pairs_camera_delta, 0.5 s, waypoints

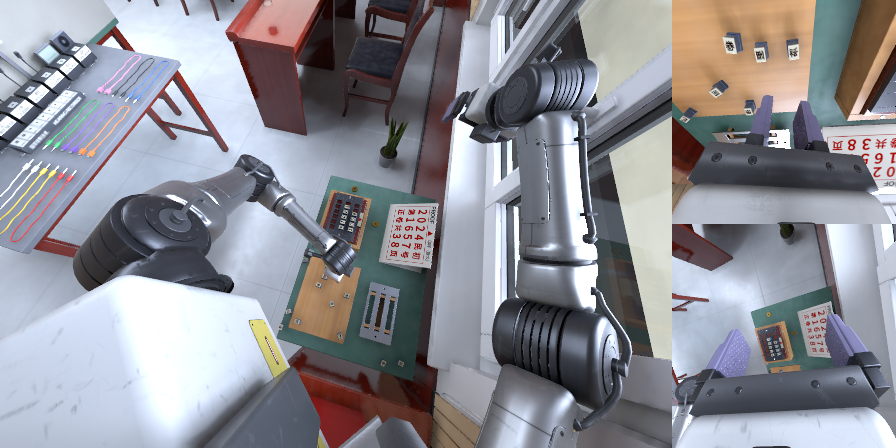R 286 -212 469, 5 -22 97, 91 40 5, 94. L 10 156 769, 0 37 93, 50 -80 32, 28. Base. Head 57 68. Camera 873, 0 -37 -93

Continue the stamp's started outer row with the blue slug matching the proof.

R: position x=+0 y=+0 z=+0 rotation rx=+0.0 ry=+0.0 rz=+0.0 | L: position x=-31 y=+116 z=-4 rotation rx=-0.3 ry=-14.1 rz=-35.1 | base forward=+0 left=+0 turn_left=+0.0
